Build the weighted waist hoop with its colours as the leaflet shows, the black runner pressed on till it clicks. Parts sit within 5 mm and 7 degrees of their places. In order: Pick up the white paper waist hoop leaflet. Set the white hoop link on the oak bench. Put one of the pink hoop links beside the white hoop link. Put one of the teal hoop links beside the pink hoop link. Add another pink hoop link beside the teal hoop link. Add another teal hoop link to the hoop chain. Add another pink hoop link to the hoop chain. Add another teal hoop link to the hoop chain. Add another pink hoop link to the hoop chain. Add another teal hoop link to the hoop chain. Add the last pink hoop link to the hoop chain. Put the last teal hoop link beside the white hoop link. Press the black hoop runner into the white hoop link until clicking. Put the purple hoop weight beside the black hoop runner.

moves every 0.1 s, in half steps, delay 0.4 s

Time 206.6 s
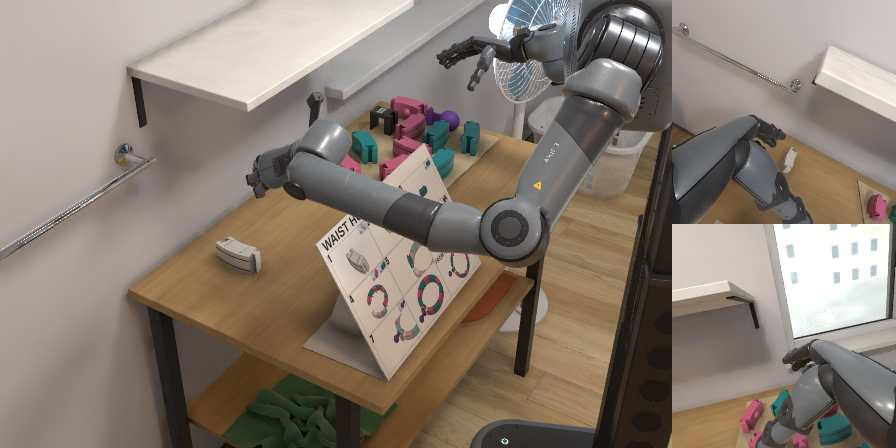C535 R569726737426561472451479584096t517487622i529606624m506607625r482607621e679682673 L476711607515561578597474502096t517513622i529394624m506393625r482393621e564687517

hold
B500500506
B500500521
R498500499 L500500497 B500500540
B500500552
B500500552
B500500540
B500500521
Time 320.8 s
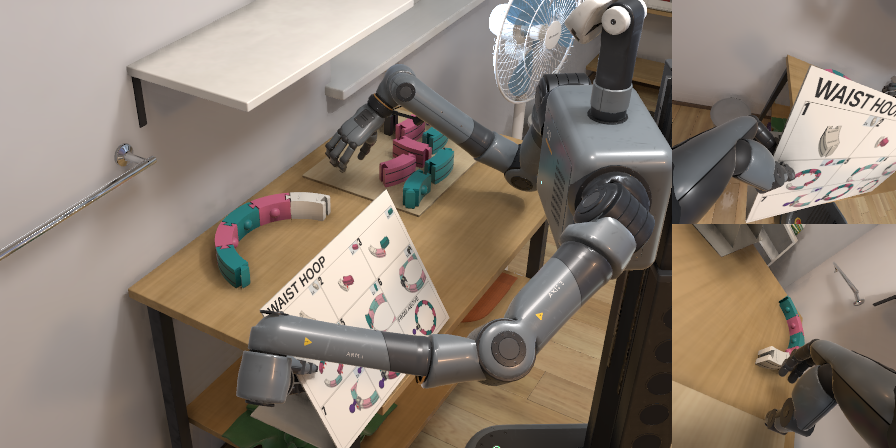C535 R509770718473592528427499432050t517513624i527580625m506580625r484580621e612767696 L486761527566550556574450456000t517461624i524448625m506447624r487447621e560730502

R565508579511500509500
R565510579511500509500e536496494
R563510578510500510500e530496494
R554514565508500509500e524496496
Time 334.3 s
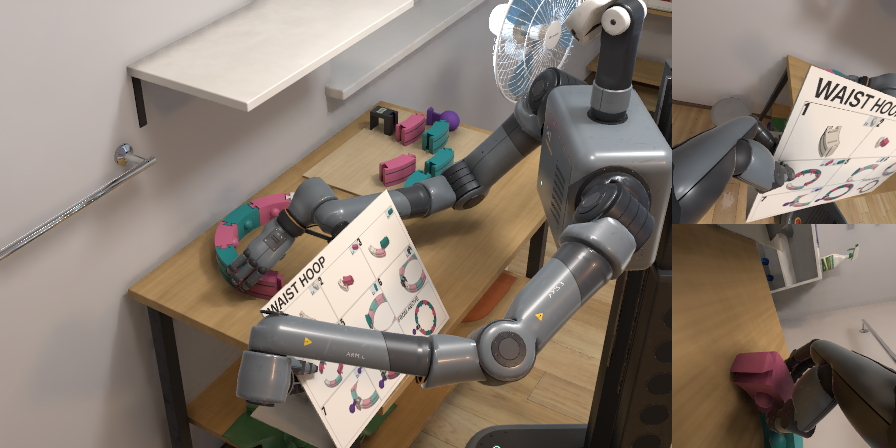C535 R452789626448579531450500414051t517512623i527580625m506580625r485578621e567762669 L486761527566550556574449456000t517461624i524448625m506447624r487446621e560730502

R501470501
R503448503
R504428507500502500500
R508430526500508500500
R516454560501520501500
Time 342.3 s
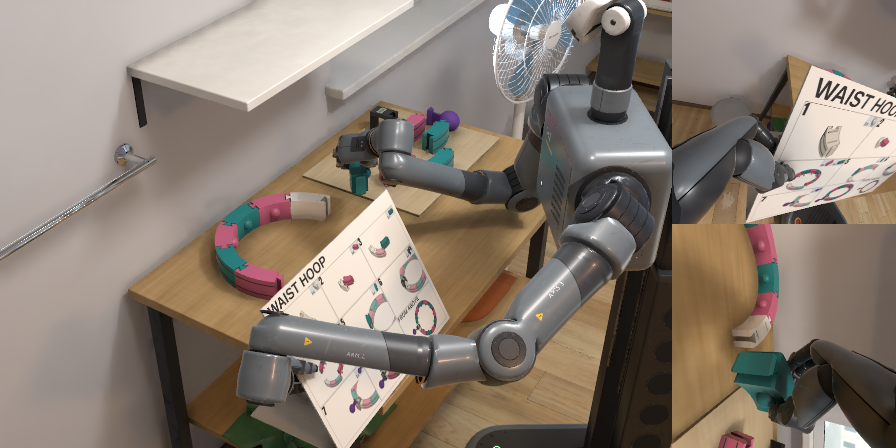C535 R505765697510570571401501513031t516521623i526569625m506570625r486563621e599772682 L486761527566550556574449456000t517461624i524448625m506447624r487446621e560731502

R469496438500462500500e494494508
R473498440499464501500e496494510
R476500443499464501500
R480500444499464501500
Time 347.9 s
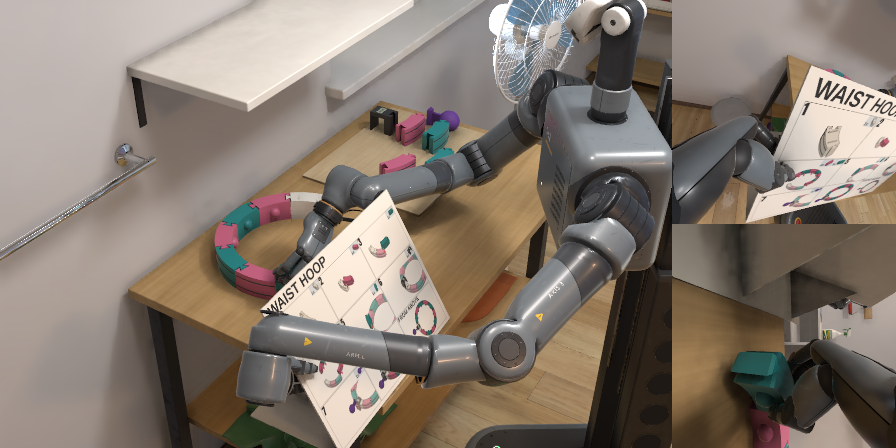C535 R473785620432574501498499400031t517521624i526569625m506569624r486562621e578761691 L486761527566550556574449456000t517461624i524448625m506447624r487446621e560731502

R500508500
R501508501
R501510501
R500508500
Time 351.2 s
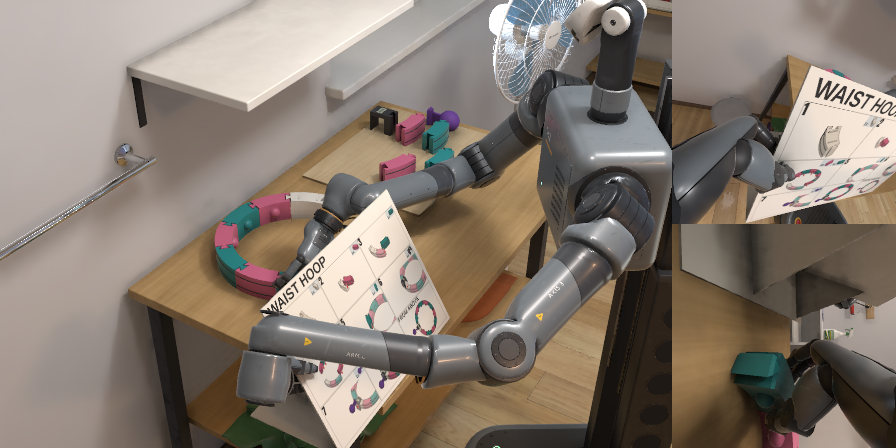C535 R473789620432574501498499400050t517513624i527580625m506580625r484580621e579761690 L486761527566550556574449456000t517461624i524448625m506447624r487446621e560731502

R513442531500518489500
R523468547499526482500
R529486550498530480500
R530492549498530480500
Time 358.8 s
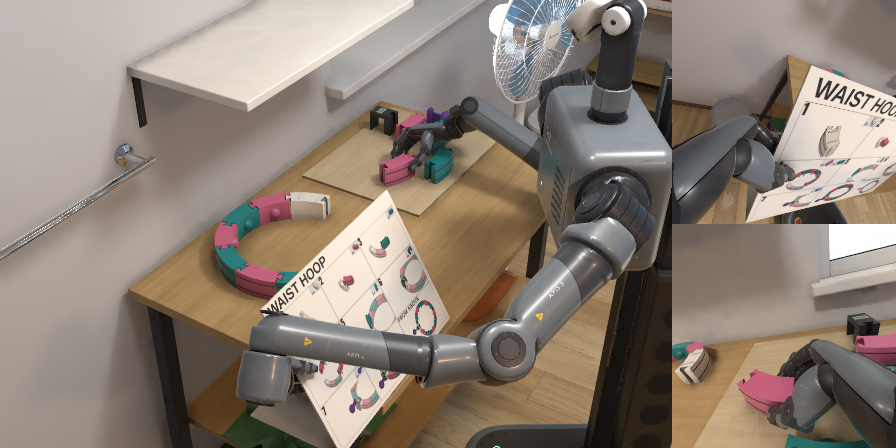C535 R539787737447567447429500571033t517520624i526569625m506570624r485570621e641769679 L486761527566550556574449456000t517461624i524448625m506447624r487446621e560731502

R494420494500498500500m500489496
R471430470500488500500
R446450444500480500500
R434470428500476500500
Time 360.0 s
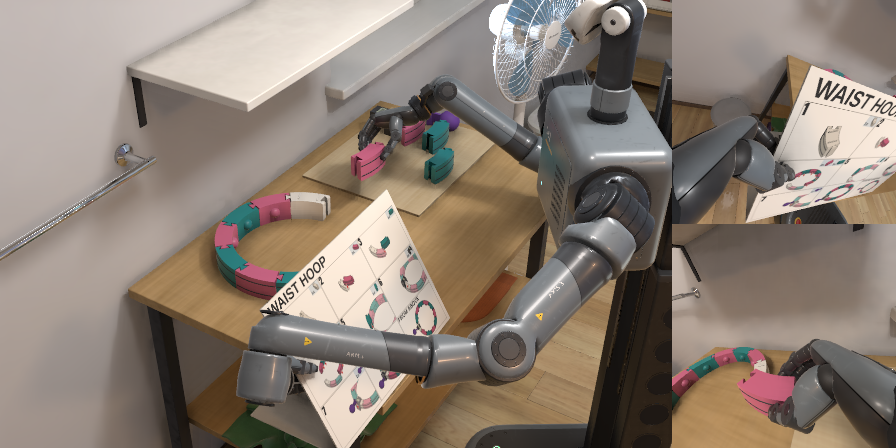C535 R516765707465567434412501547032t517521623i526569625m506570625r485570621e630768690 L486761527566550556574449456000t517461624i524448625m506447624r487446621e560731502

R441502415
R443504414500504500500
R445506411500508500500
R460508406500512500500
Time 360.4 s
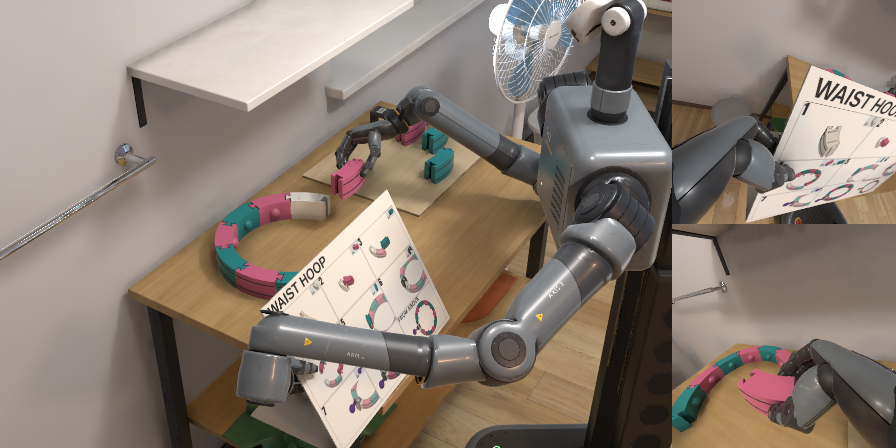C535 R503765687470567432409500540032t517521623i526569625m506570625r485570621e620771687 L486761527566550556574449456000t517461624i524448625m506447624r487446621e560731502

R477508403499514501500
R497508398499518501500e511512454
R514510398500520500500e526504481
R530514404500522500500e538500494
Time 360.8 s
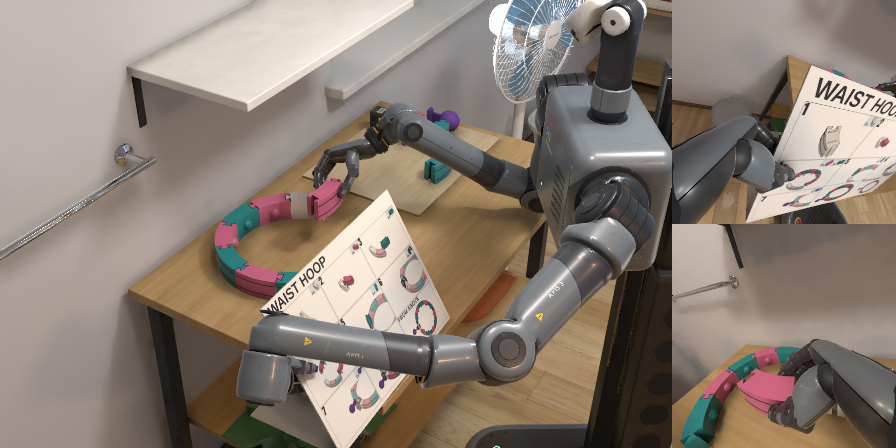C535 R492766667467567434411500545032t517521623i526569625m506570625r485570621e612774679 L486761527566550555574449456000t517461624i524448625m506447624r487446621e560731502

R539516416499522501500e541498494
R541516439499518501500e540500487
R538516461500512500500e537498490
R527516479500508500500e528496501
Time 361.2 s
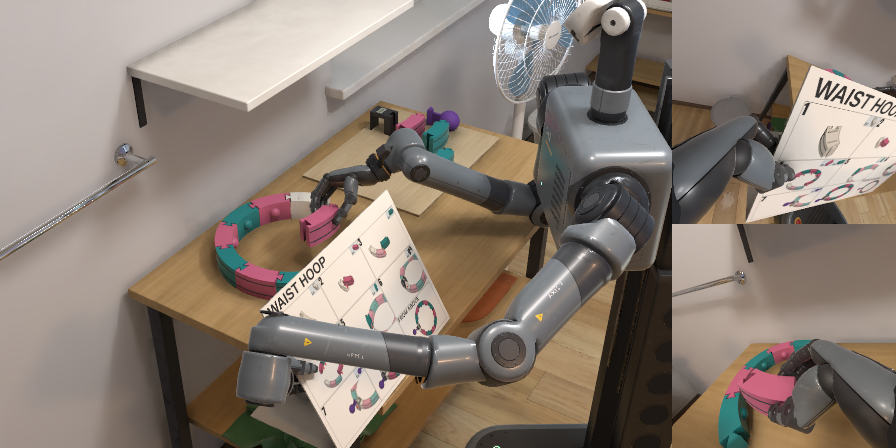C535 R494769645457567439419500558032t517521623i526569625m506570625r485570621e616776673 L486761527566550556574449456000t517461624i524448625m506447624r487446621e560731502

R517516489e518496507
R509510495500502500500e508498506
R503504500
hold
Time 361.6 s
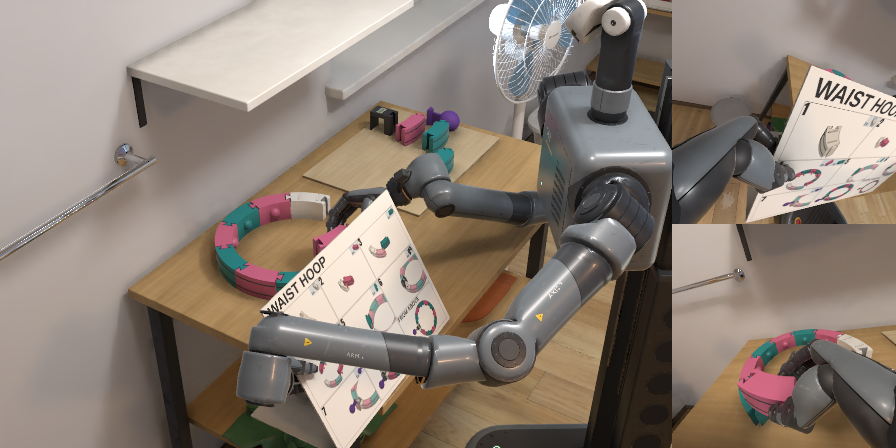C535 R502772635450567445425500567032t517521623i526569625m506570625r485570621e624775671 L486761527566550556574449456000t517461624i524448625m506447624r487446621e560731502

hold
hold
R500500497500502500500
R497502494501504501500
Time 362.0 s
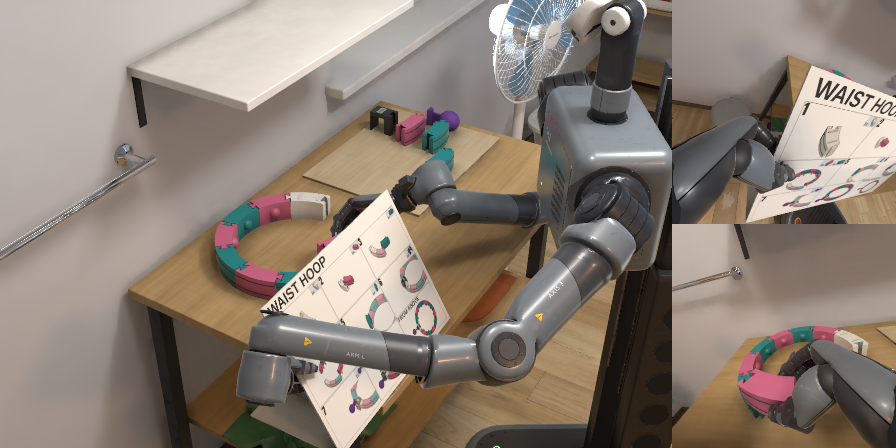C535 R503774635450567445426500567032t517521623i526569625m506570625r485570621e625775672 L486761527566550556574449456000t517461624i524448625m506447624r487446621e560731502

R497502491504506502500
R499504493
R500510497
R501512501
R501510501
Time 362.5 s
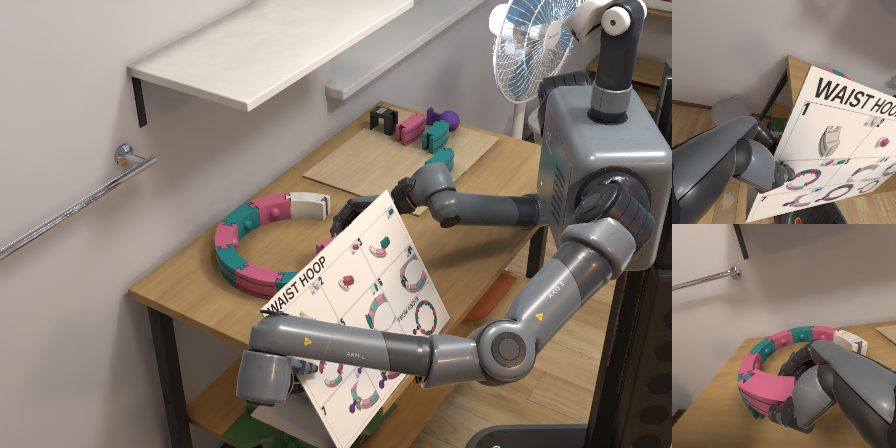C535 R502774634448567447427498569032t517521623i526569625m506570625r485570621e625775671 L486761527566550556574449456000t517461624i524448625m506447624r487446621e560731502

R500508500
R500510500
R500510500
R501510501
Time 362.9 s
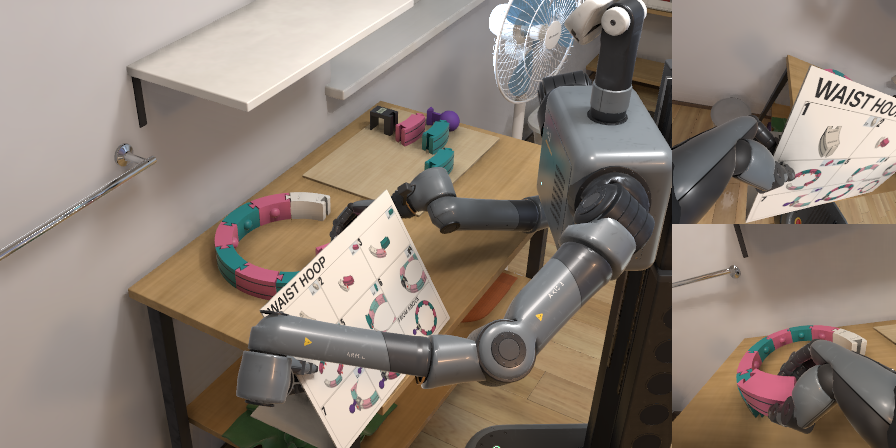C535 R502776634448568448428498570032t517521623i526569625m506570625r485570621e626775669 L486761527566550556574449456000t517461624i524448625m506447624r487446621e560731502

R501510501
R500510500
R500510500e500498511
R500510500e498498518
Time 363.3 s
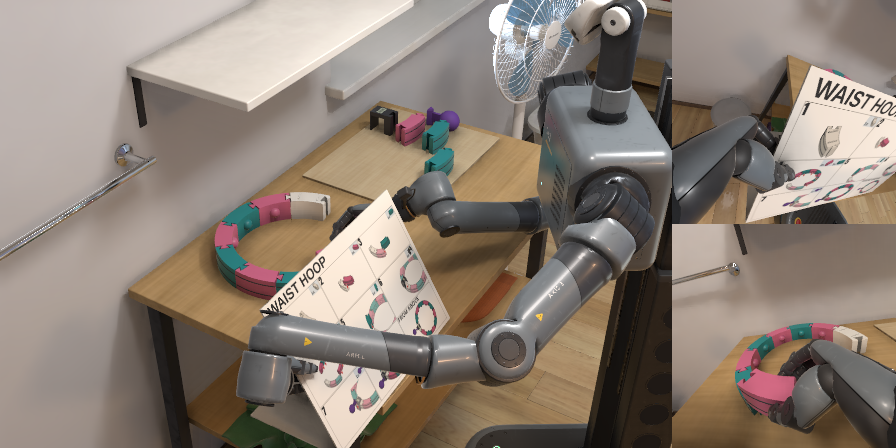C535 R502779634448567448428498569032t517521623i526569625m506570625r485570621e627775669 L486761527566550556574449456000t517461624i524448625m506447624r487446621e560731502

R501510501e500498511
R501510501
R500510500
R500508500
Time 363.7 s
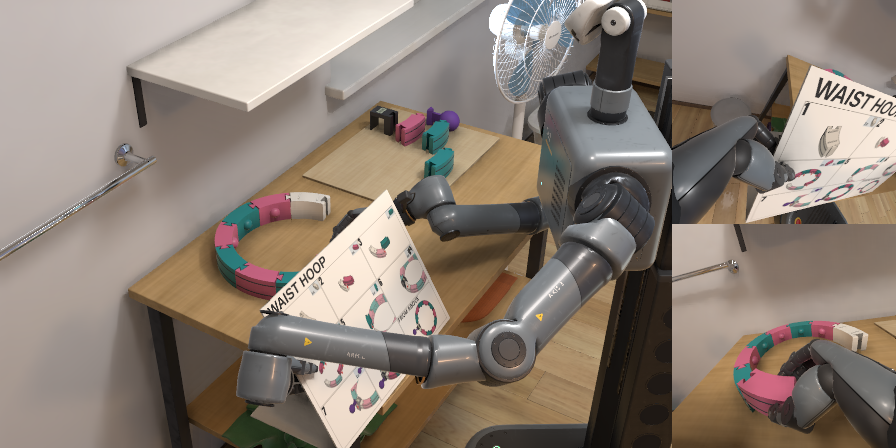C535 R502781634448567448428498569032t517521623i526569625m506570625r485570621e627775671 L486761527566550556574449456000t517461624i524448625m506447624r487446621e560731502

R501510501
R501510501
R500510500
R500510500
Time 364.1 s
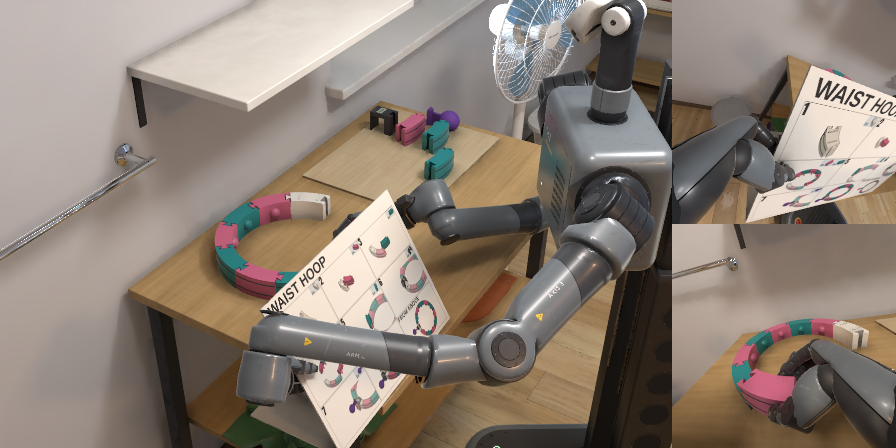C535 R502783634448567448428498569032t517521623i526569625m506570625r485570621e627775671 L486761527566550556574449456000t517461624i524448625m506447624r487446621e560731502

R500510500
R500510500
R500508500i499482495m500488496r500495499
R501508501
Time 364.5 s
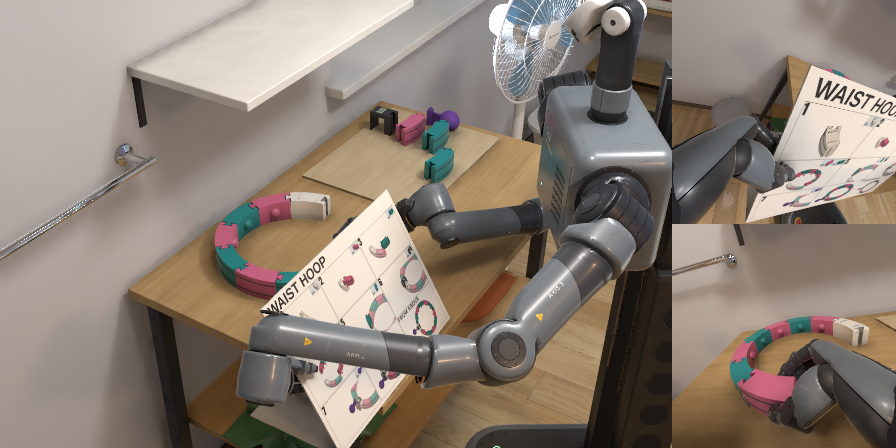C535 R502786634448567448428498569032t517521623i526569625m506570625r485570621e628775671 L486761527566550556574449456000t517461624i524448625m506447624r487446621e560731502

R501510501
R500510500
R500510500
R501508499
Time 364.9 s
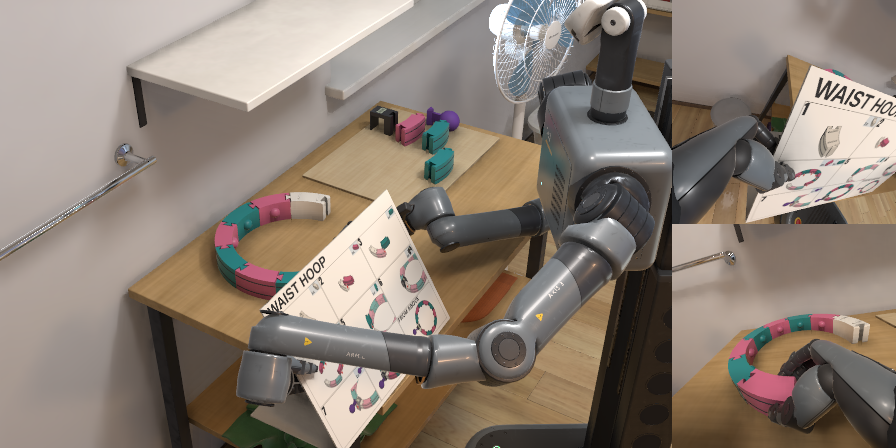C535 R502788634448567448428498569032t517521623i526570625m506570625r485570621e629775670 L486761527566550556574449456000t517461624i524448625m506447624r487446621e560731502

R503508500
hold
R500508500
hold
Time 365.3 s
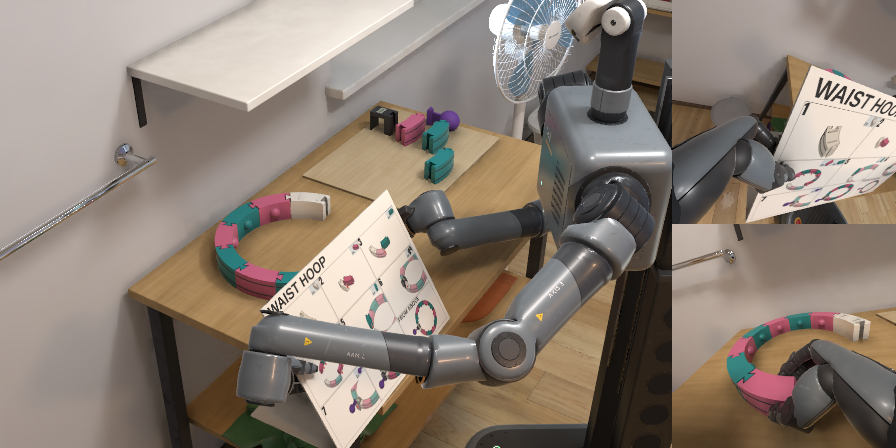C535 R502789634447567448428497569032t517521623i526570625m506570625r485570621e629775670 L486761527566550556574450456000t517461624i524448625m506447624r487446621e560731502

R500500500500500500500
hold
hold
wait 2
Rt502519496i499490498m500493498r500497499
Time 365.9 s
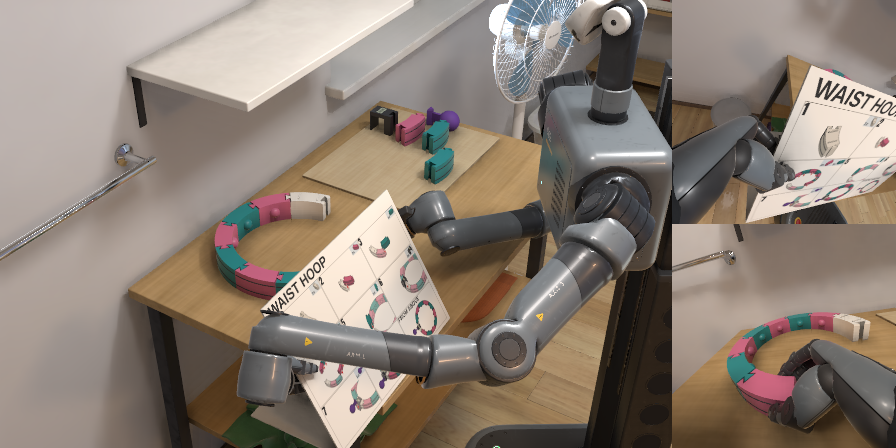C535 R502789634447567448428497569032t517521623i526570625m506570625r485570621e629775670 L486761527566550556574449456000t517461624i524448625m506447624r487446621e560731502

Rt500502500i500499500m500499500r500499500
Rt500499500i500501500m500501500r500501500
Rt500499500i500502500m500502500r500502500
Rt500499500i500502500m500502500r500503500
Rt500498500i500502500m500503500r500503500
Rt500494500i501507500m500507500r499507500
Rt500490500i501511500m500512500r499512500
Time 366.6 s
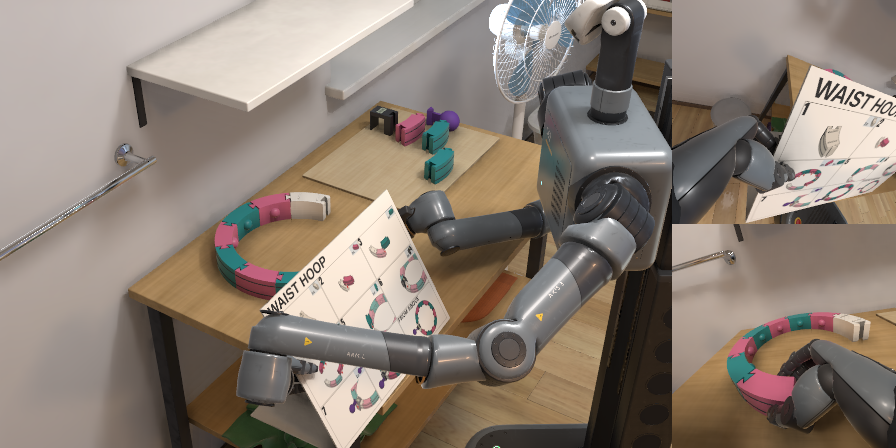C535 R502789634447567448428497569037t517518624i526572625m506572625r485572621e629775670 L486761527566550556574449456000t517461624i524448625m506447624r487446621e560731502

Rt500490500i501512500m500512500r499512500
hold
Rt500497500
hold
R501490501
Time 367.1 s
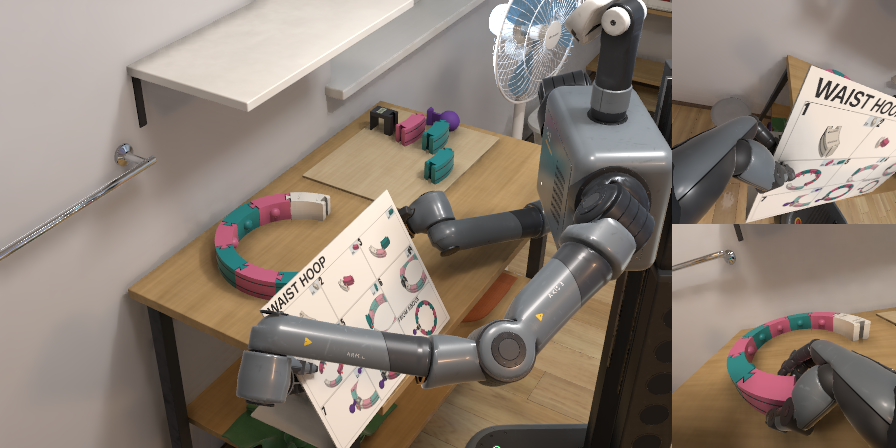C535 R502790634447567448428497569049t517513624i526579625m506579625r485579621e629775670 L486761527566550556574449456000t517461624i524448625m506447624r487446621e560731502

R501474501499500499500t500501500
R500450500
R500426500
R487422512503496497500
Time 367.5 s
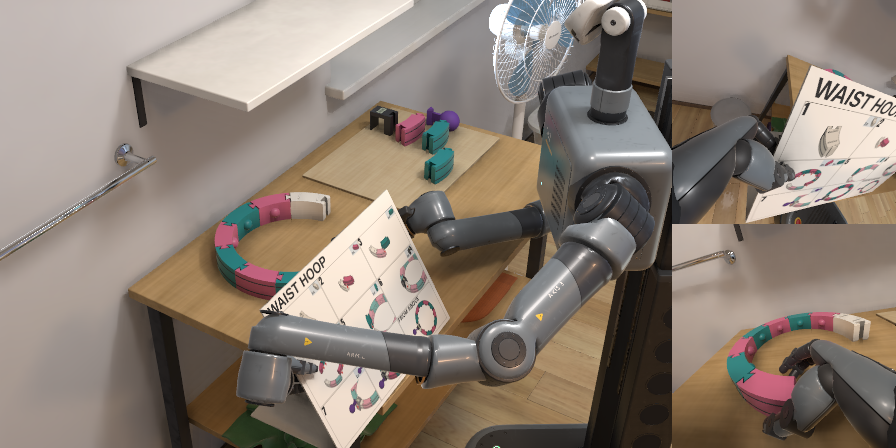C535 R502789634447567448428497569063t517506624i527586625m506587625r484587621e629775670 L486761527566550556574449456000t517461624i524448625m506447624r487446621e560731502

R461438537506486494500e428498549
R446460562509476492500e420486579
R451478588510472490500e441474592
R467486601510474493500e467462595
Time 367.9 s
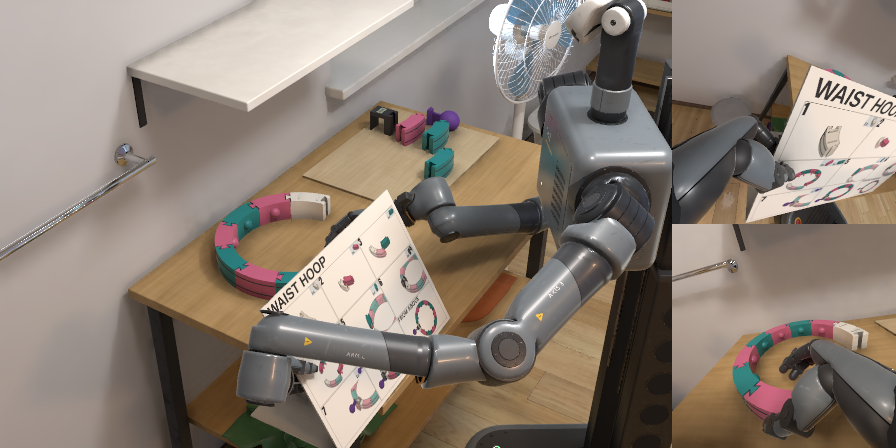C535 R502777634448567447428498569063t517507624i527586625m506587625r484587621e624775671 L486761527566550556574449456000t517461624i524448625m506447624r487446621e560731502

R483486607511476495500e487456590
R499486606509478495500e504454579
R515488605507482496500e521452571
R530490601507486496500e537454559
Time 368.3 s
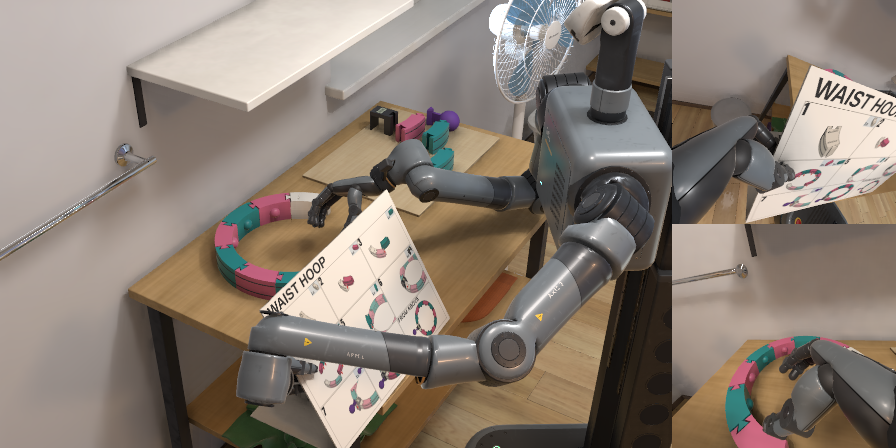C535 R492770649462574444417499556063t517507624i527586625m506587625r484587621e611770690 L485761527566550556574449456000t517461624i524448625m506447624r487446621e560731502

R546492594507488496500
R556492590506490497500
R562494588503492497500
R565496585
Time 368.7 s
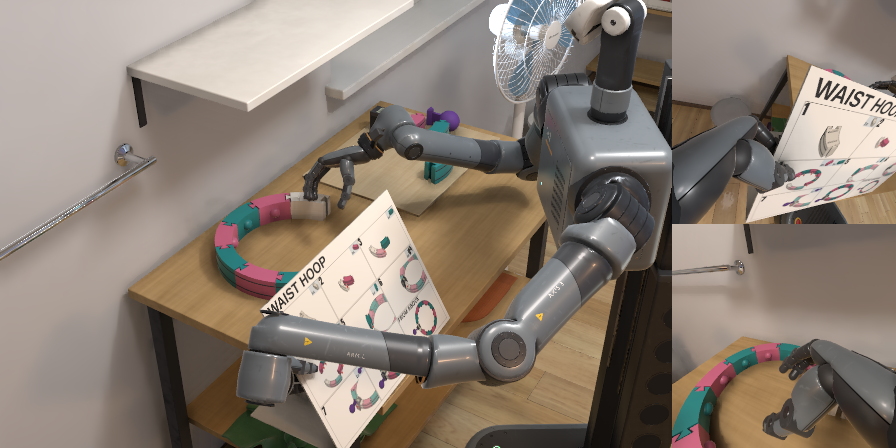C535 R493767673473579444409498542063t517507624i527586625m506587625r484587621e614760706 L486761527566550556574449456000t517461624i524448625m506447624r487446621e560731502

R567496582500500500500
R572498581499504501500
R577500578496506501500
R580500575493510501500
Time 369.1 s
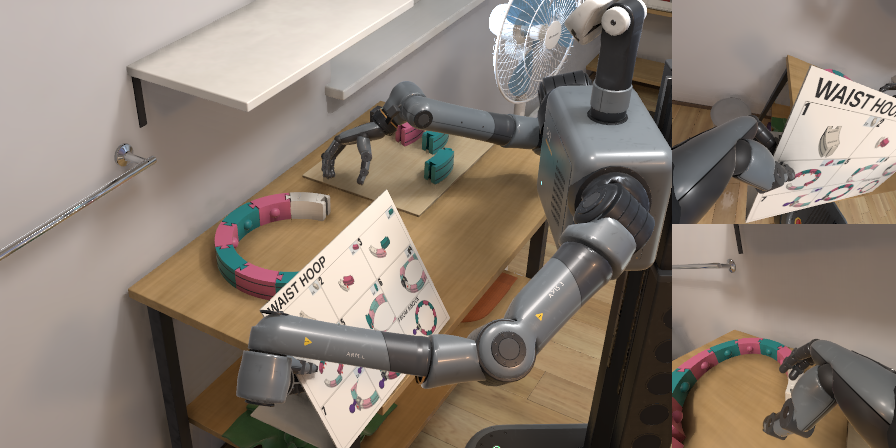C535 R505766693478581445407499536063t517507624i527586625m506587625r484587621e628752711 L486761527566550556574449456000t517461624i524448625m506447624r487446621e560731502

R582502571489514503500
R586506567487518504500
R592510561484522507500
R595512553481524509500
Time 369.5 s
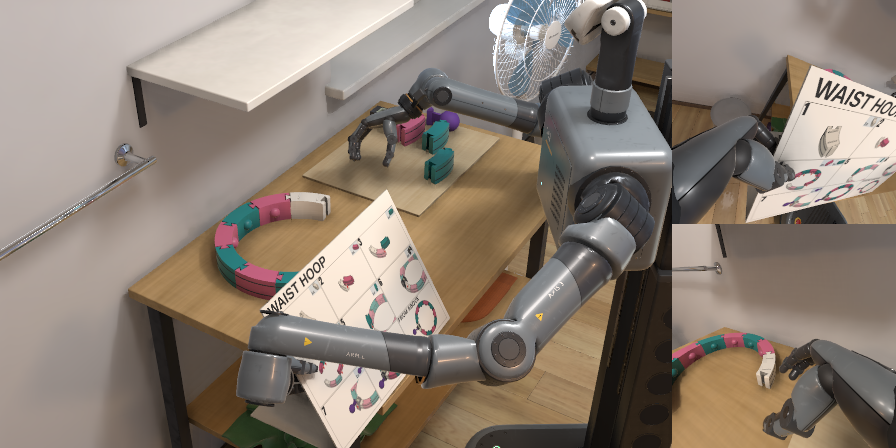C535 R521765710475579444408498539063t517507624i527586625m506587625r484587621e644750707 L486761527566550556574449456000t517461624i524448625m506447624r487446621e560731502

R592518542481526512500
R583520532481524512500
R563518525483520511500
R541518519489514508500
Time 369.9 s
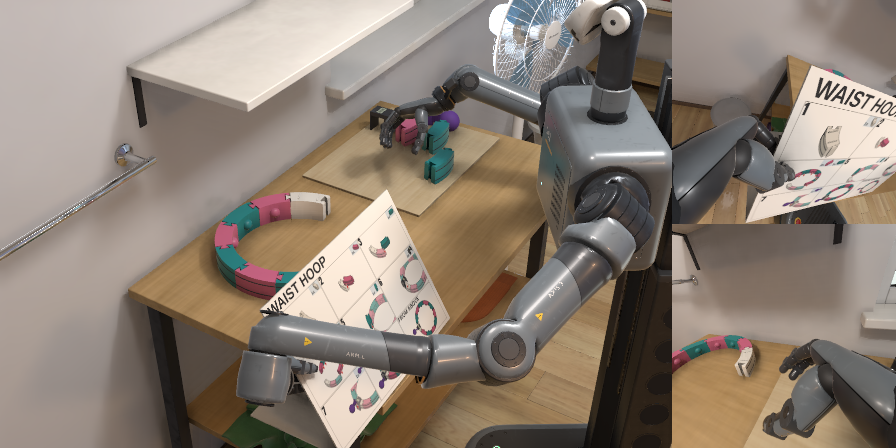C535 R540766725463571440415499553063t517507624i527586625m506587625r484587621e658751694 L486761527566550556574449456000t517461624i524448625m506447624r487446621e560731502

R522524512494506506500
R508524506497502503500
R501512501
hold
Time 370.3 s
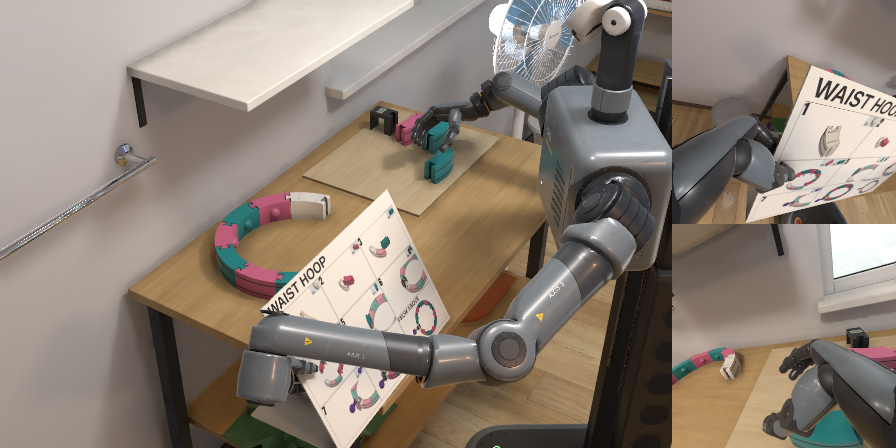C535 R556770731446559440425500566063t517507624i527586625m506587625r484587621e664753681 L486761527566550556574450456000t517461624i524448625m506447624r487446621e560731502

hold
hold
hold
R498508504
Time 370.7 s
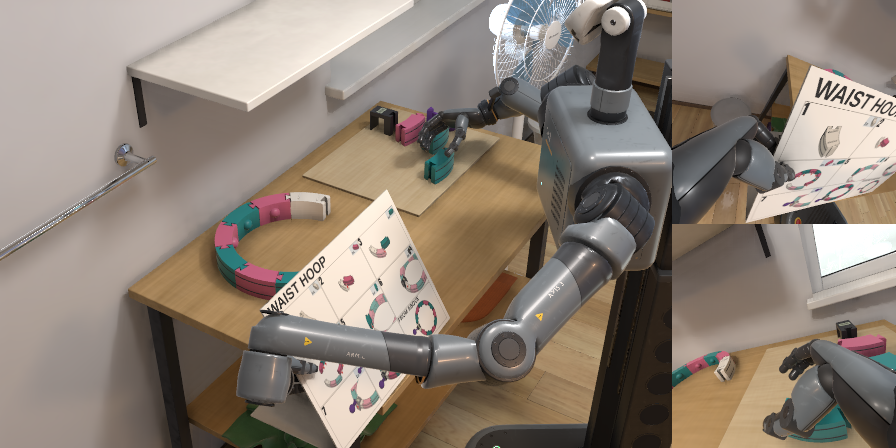C535 R558773733444557440426499568063t517507624i527586625m506587625r484587621e664754679 L486761527566550556574449456000t517461624i524448625m506447624r487446621e560731502

R496516507
R496520507 Lt506468485r499503499
R498524504
R500532500
R501538499
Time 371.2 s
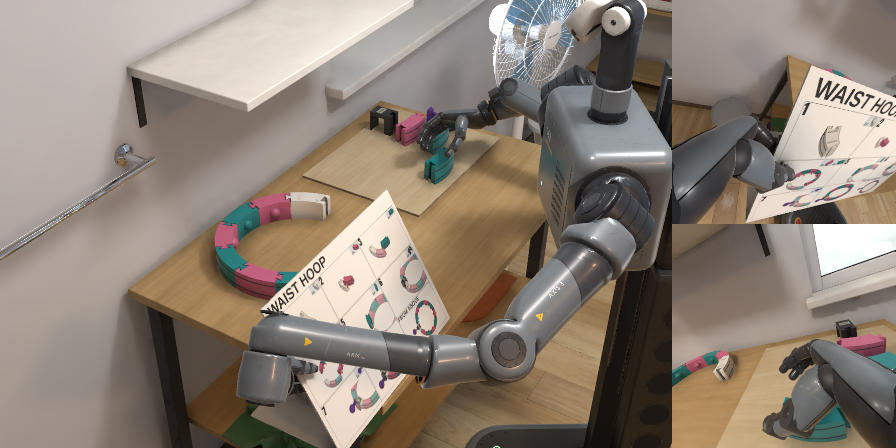C535 R557775733444557440426500568063t517507624i527586625m506587625r484587621e663754680 L486761527566550556574449456000t517461624i524448625m506447624r487446621e560731502

R500536500
R500530500
R501524501
R500518500
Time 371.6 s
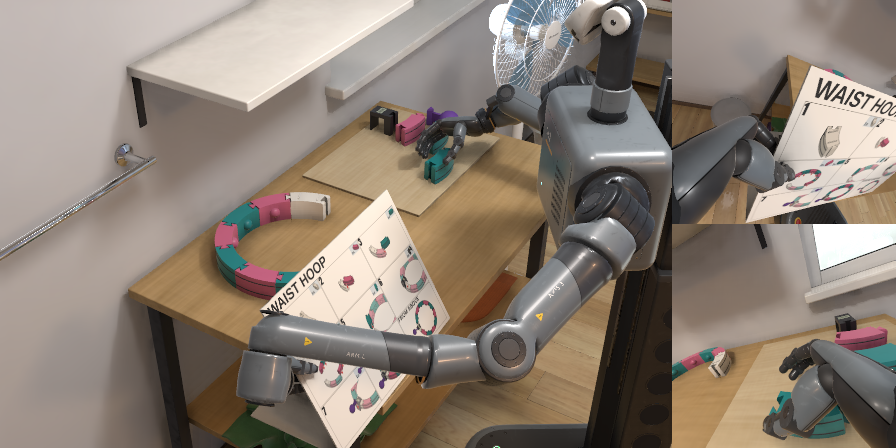C535 R557782734444557440426499568063t517507624i527586625m506587625r484587621e662756679 L486761527566550556574449456000t517461624i524448625m506447624r487446621e560731502

R500514500
R500510500
hold
hold
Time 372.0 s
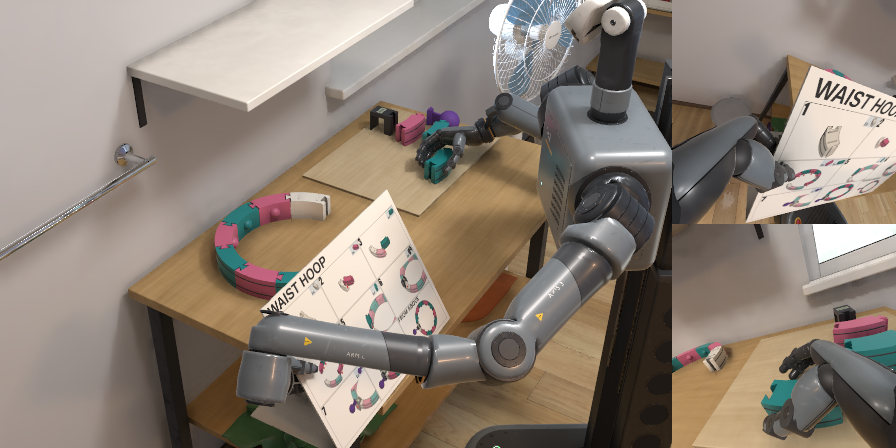C535 R557787734444557440426500568063t517507624i527586625m506587625r484587621e660757678 L486761527566550556574449456000t517461624i524448625m506447624r487446621e560731502

hold
Rt500504500i500497500m500495500r500495500
hold
Rt500504500m500495500
Rt500504500i500497500m500495500r500495500
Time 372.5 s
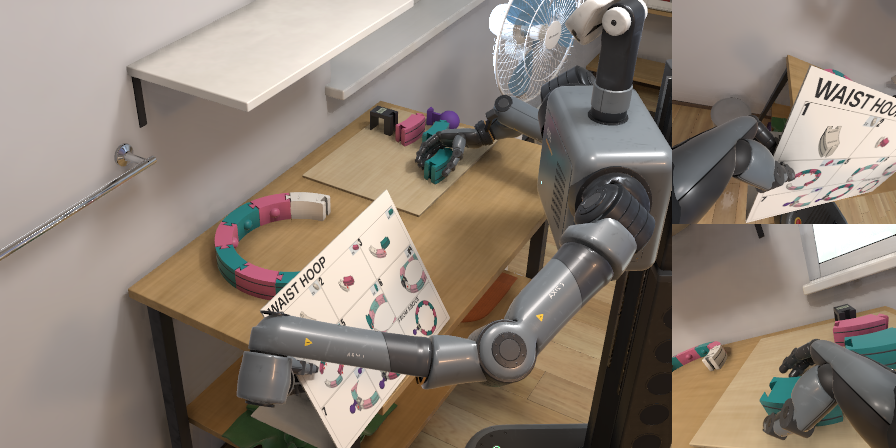C535 R557788734444557440426498568063t517507624i527586625m506587625r484586621e660758678 L486761527566550556574449456000t517461624i524448625m506447624r487446621e560731502

Rt500504500i500497500m500495500
Ri500496500m500494500
Rt500504500i500495500m500494500r500495500
Ri500495500m500494500
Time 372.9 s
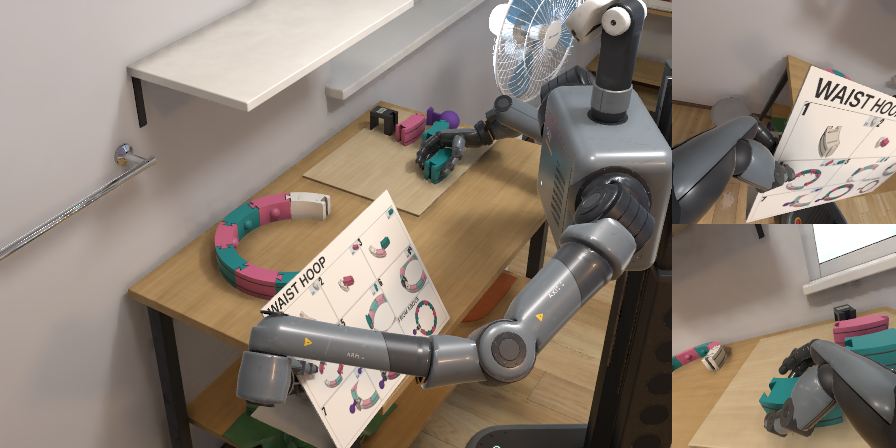C535 R557788734444557440426498568054t517512624i527583625m506581625r484585621e660758678 L486761527566550556574449456000t517461624i524448625m506447624r487446621e560731502

Rt500504500i499494500m500494500
Rt500504500i499494500m500494500r500499500
Rt500504500i499493500m500494500r500500501
Rt500499500i499493500m500499500
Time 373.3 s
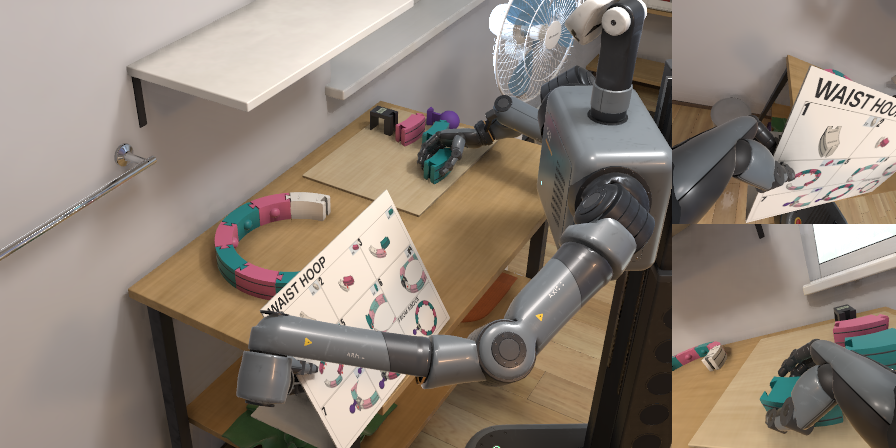C535 R557788734444557440426498568043t517516624i526577625m506573625r484584621e660758678 L486761527566550556574449456000t517461624i524448625m506447624r487446621e560731502

Ri499493499m500500499
Rt500507499i500495499m500496499r500499500
Rt501522496i499491497m500492498r500498499
Rt503534491i499485495m500490497r500496499
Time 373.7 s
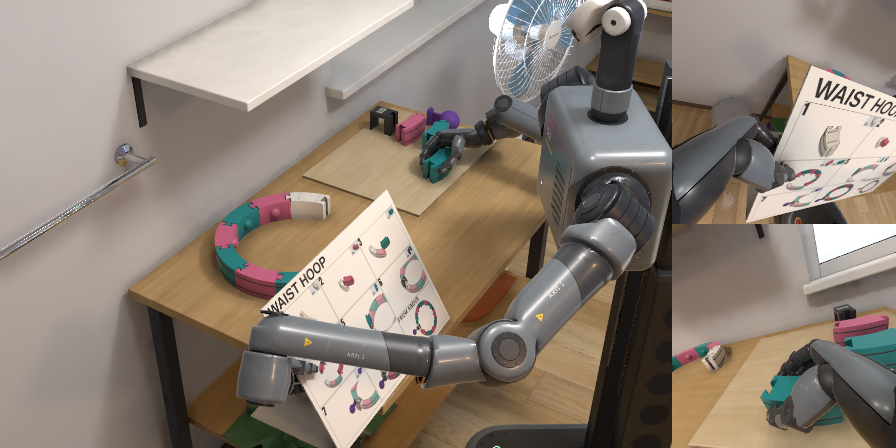C535 R557788734444557440426498568036t517517624i526570625m506569626r484584621e660758678 L486761527566550556574449456000t517461624i524448625m506447624r487446621e560731502

R503494500t503536489i499482494m500489496r500495500
R503470500i498481494m500488495r500494500
R500442500t504531491i499482495r500496500
R499420496499500499500t504525494i499486496m500489496
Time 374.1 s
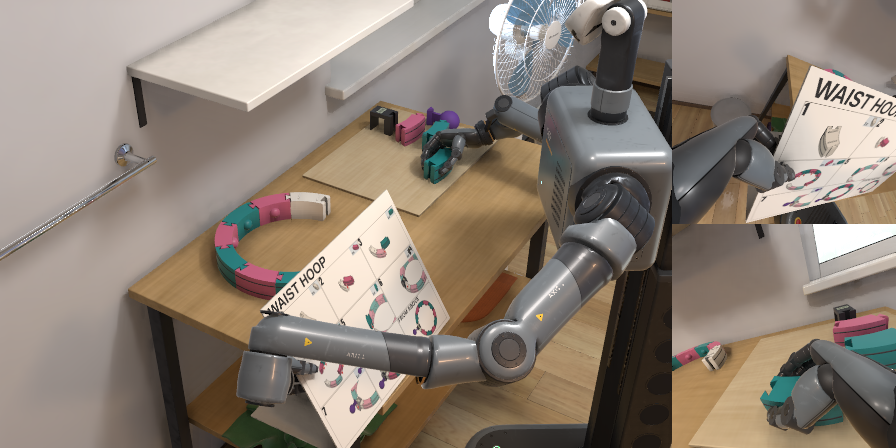C535 R557788734444557440426498568032t517519624i525568625m506568625r484584621e660758678 L486761527566550556574449456000t517461624i524448625m506447624r487446621e560731502

R482420484499496499500t504528492i499484495m500488496r500498500
R451438464500490500500t504532490i499482494m500487495r500498500
R425460453499488501500t505535489i498480494r500498500
R411474453499488501500m500486495r500498500
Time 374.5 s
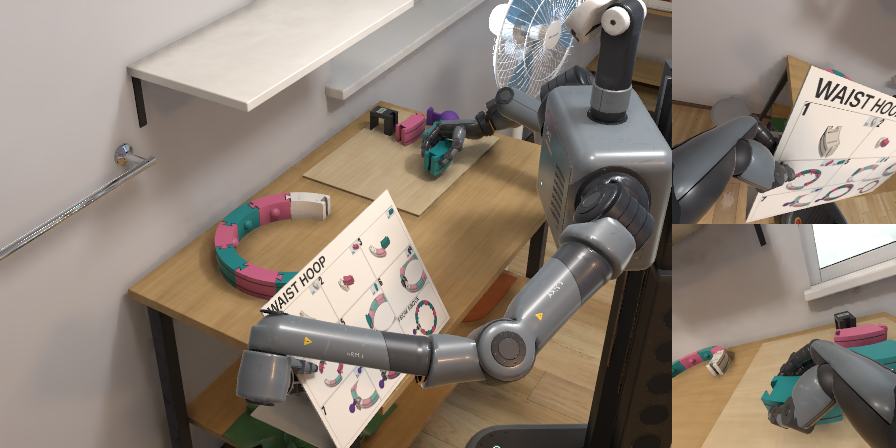C535 R557779734444557440427500568032t516519624i525568625m506568625r485579621e662756679 L486761527566550555574449456000t517461624i524448625m506447624r487446621e560731502

R406484451500488500500
R406492448500490500500r500498500
R409496443501492501500
R412498437501492501500
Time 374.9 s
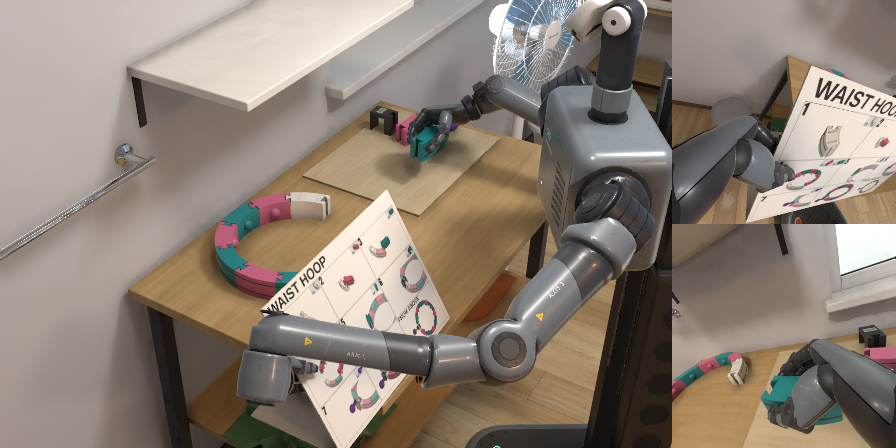C535 R543767724449557435421500562032t517520624i525568625m506568625r485576621e658755687 L486761527566550556574449456000t517461624i524448625m506447624r487446621e560731502

R418498432500494500500
R421500429500496500500
R425502422501496501500
R431502419500496500500
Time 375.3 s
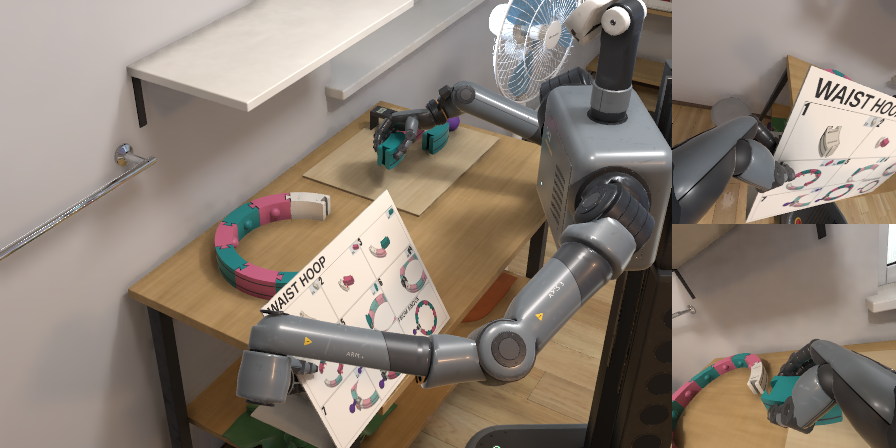C535 R523766711455557431417500555032t517519624i525568625m506567625r485575621e646758695 L486761527566550555574449456000t517461624i524448625m506447624r487446621e560731502

R435502415500496500500
R440504411500496500500
R454506406499496501500
R471508400
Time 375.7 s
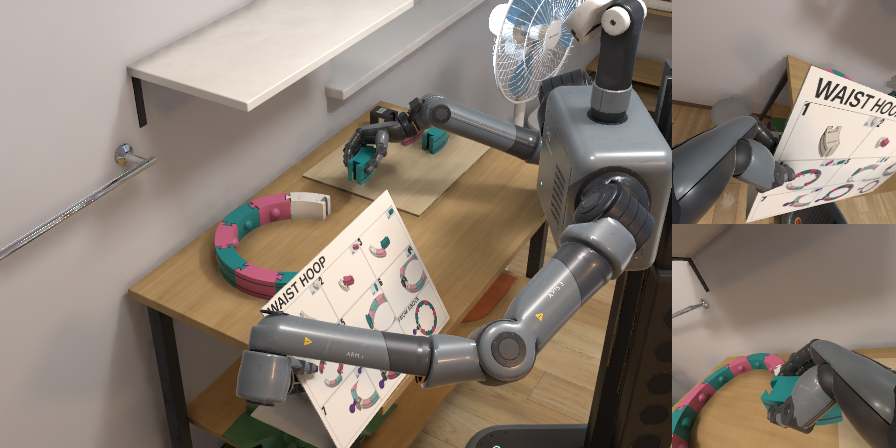C535 R506766694458557430415500552032t517519624i525568625m506567625r485575621e633763696 L486761527566550555574449456000t517461624i524448625m506447624r487446621e560731502

R490508397501498501500
R508508396
R522512401500498500500
R535516409
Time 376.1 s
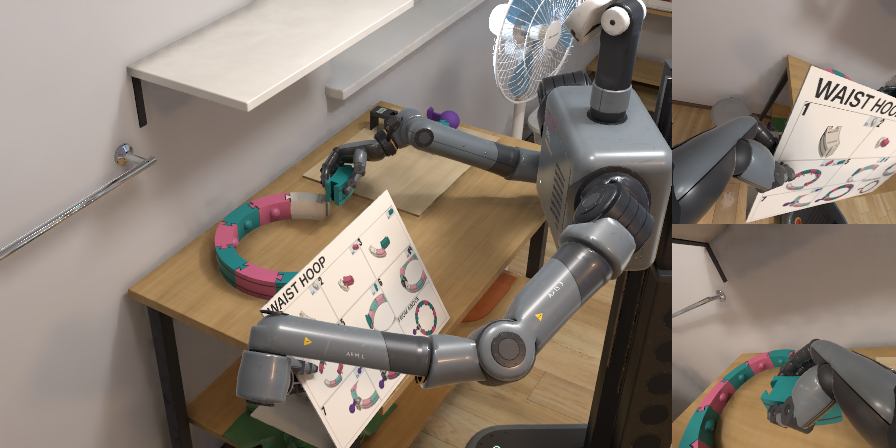C535 R496768673459557428413500549032t517519624i525568625m506567625r485575621e623769690 L486761527566550555574449456000t517461624i524448625m506447624r487446621e560731502

R540516426500498500500
R538514450
R530514468
R520516481
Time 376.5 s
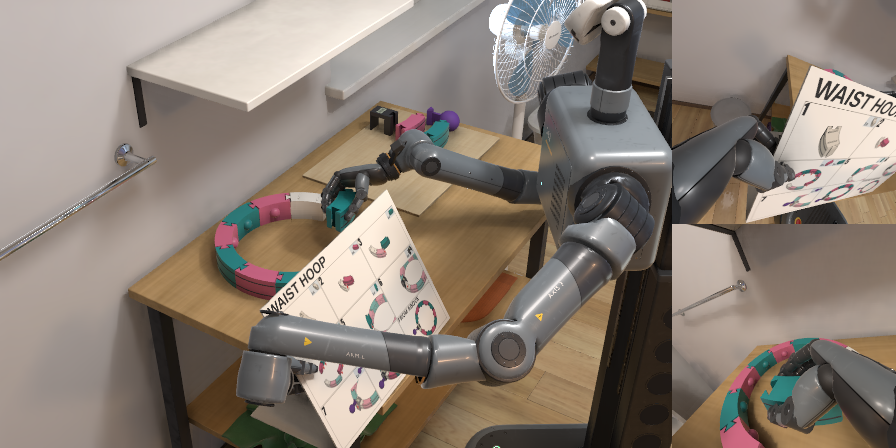C535 R500770651460557428412500548032t517519624i525568625m506567625r485575621e627773677 L486761527567550556574449456000t517461624i524448625m506447624r487446621e560731502

R512514489
R504508496500498500500
hold
hold
